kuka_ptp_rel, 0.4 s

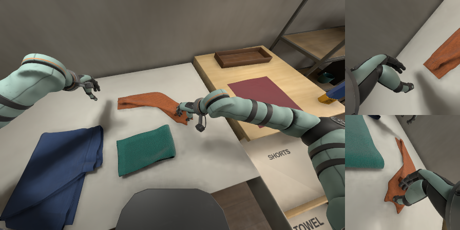R joints 66 53 -58 120 69 -70 52, 489 -51 783, 3 4 -100, 66 75 5, 27, tips 12 20 105, 18 59 105, 4 59 105. L joints 47 74 -21 117 82 -99 86, 554 327 867, 0 0 -100, -98 -19 0, 40, tips 13 -13 105, 18 -66 106, 3 -66 105. Torso joints 140. Base. Head 0 42. Camera 213 1 1233, 54 0 -84, 0 -100 0

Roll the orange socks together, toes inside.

R: PTP_REL {A1 -0.53, A2 -0.24, A3 -0.17, A4 -0.30, A5 -0.72, A6 0.43, A7 -0.31}
R: GRIP(26.6)
L: GRIP(39.7)
